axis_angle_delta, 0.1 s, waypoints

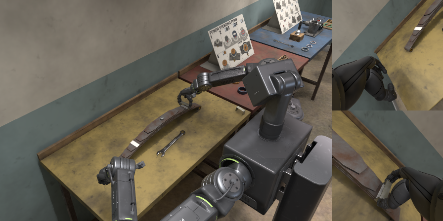R 606 -294 90, 1 0 -100, 100 3 1, 46, tips 13 10 105, 20 68 105, 6 68 105, -9 36 47, -18 35 43. L 430 334 162, 0 0 -100, -100 10 0, 18, tips 14 -18 91, 14 -61 92, 6 -36 62, -8 -34 55, -18 -33 50. Base. Camera -175 727 1038, 53 -59 -61, -74 -67 1

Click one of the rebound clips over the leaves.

right position: 0.0 0.0 -0.4; rotation: -0.10 0.35 -0.93 0.6; gripper: 3.1; thumb: 0.4 3.1 -0.7; index: -0.2 -1.7 -0.3; middle: -0.1 -1.3 -0.3; ring: 0.0 0.0 0.0; little: 0.1 -0.1 0.0
left position: 0.0 0.0 0.0; rotation: -0.10 0.76 -0.64 0.4; gripper: 1.8; thumb: 0.0 0.0 0.0; index: 0.0 -0.1 0.0; middle: 0.0 0.0 0.0; ring: 0.0 0.0 -0.1; little: 0.0 0.0 0.0
base: 0.0 0.1 0.0
